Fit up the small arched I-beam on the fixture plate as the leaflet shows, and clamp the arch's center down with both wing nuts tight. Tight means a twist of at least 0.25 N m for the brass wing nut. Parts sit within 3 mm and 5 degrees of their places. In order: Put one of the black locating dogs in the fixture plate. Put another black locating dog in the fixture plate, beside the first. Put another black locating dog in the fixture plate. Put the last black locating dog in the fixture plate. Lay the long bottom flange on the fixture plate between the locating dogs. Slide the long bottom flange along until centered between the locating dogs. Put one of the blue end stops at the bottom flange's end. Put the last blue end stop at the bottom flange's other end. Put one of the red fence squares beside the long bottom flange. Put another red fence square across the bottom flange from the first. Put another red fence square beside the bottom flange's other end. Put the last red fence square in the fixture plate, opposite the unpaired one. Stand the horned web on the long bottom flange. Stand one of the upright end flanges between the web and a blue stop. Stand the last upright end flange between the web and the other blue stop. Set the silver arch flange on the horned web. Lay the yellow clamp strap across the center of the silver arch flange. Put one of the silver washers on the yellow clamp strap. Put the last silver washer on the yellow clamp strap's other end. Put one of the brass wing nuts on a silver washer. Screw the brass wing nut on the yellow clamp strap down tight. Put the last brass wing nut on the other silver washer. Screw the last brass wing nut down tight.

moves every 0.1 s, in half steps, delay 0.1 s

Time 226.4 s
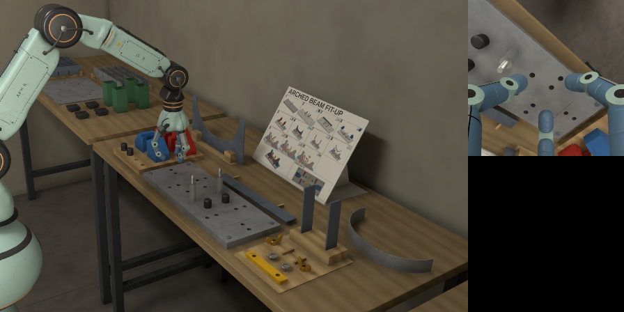C523 R456661648499600500428499569046t500469647i527515646m473515646e391559608

R422506587500482500500
R423510589500482502500
R427512592500484502500
R432514594500484502500
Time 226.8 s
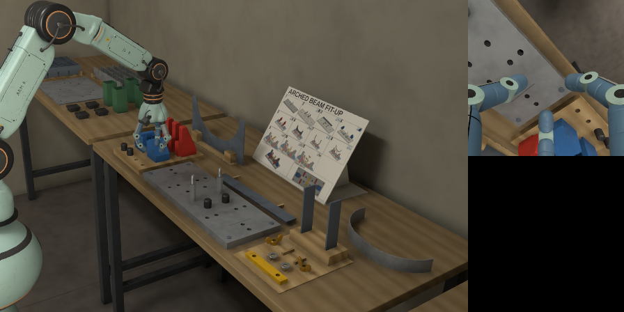C523 R439662667500600500419500559046t500469647i527515646m473515646e384559614

R432516598500484500500
R435520599500486500500
R439524600502488502500
R447526601502490502500
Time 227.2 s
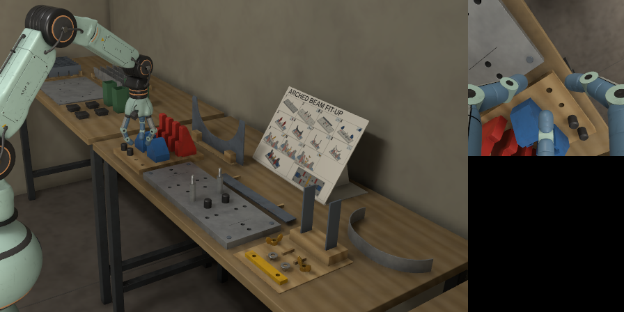C523 R425666689500600498413501549046t500469647i527515646m473515646e381563625

R451530600502492500500
R455534602502494500500
R459540601502494500500
R469542589
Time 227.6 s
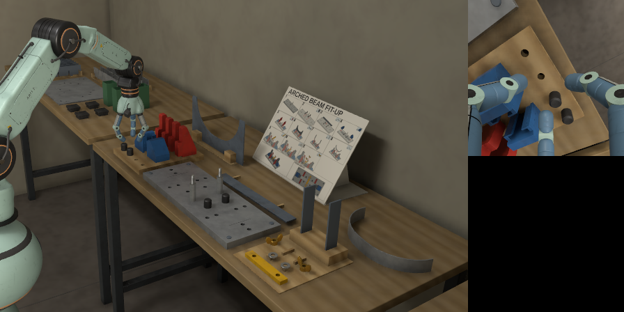C523 R414673711500600499410501544046t500469647i527515646m473515646e379574638

R478542571502498502500
R488538547
R496530525502500500500
R499516508
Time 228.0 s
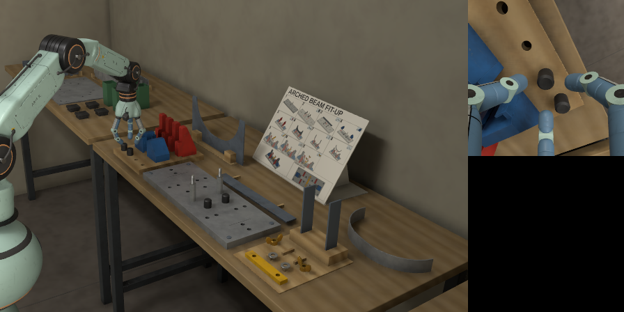C523 R410681724499600499409500542046t500469647i527515646m473515646e379588650

hold
R500500500
hold
R500502500t500505500i496498500m504498500
R500508500
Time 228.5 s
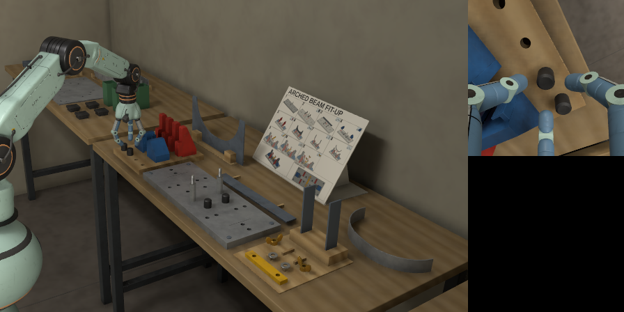C523 R410683725500600499410500543046t500469647i527515646m473515646e379589651

R502518500t500505500i496498500
R502528500t500505500i496498500m504498500
R502534500t500505500i496498500m503498500
R500530500t500505500i496498500m504498500
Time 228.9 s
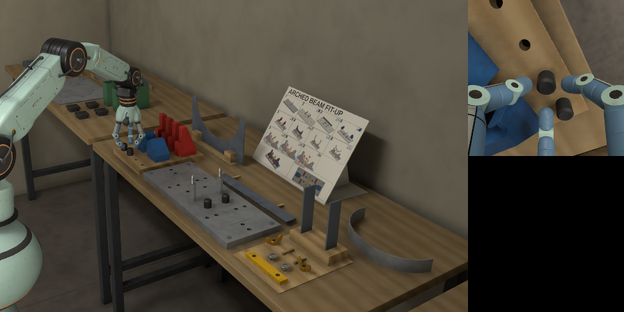C523 R410686725500600499410500543036t500475647i523513646m477513646e379591652

R500522500t500505500i496498500m504498500
R500512500t500505500i496498500m504498500
Rt500505500i496498500m504498500
Rt500501500i496498500m504498500
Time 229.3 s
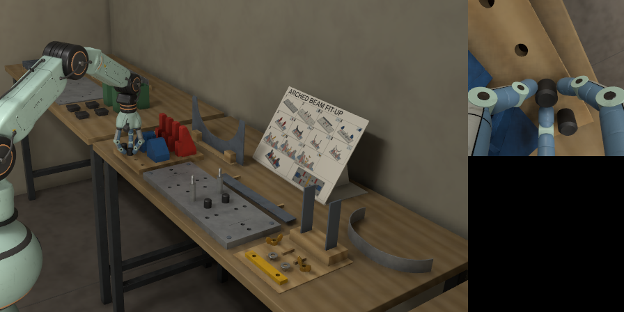C523 R410691725500600499410500543025t500481647i518511646m482511646e380593653

Rt500499500i500499500m504498500
Rt500502499i499499499m500499500
Rt500515493i484490491m515491491
R500498500t500524487i472484481m526485481
R500486500t500524486i471483479m528484479
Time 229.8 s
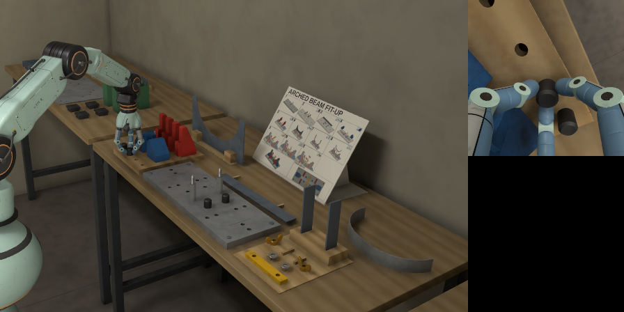C523 R410691725500600499410500543019t500484646i517510646m485509646e380593653

R500472500i472484480m527485480
R503462493500508500500t500522487m527485481
R509458482500518500500t500524486i471483479m529484479
R523454457500524500500t500526484i467481475m532482475
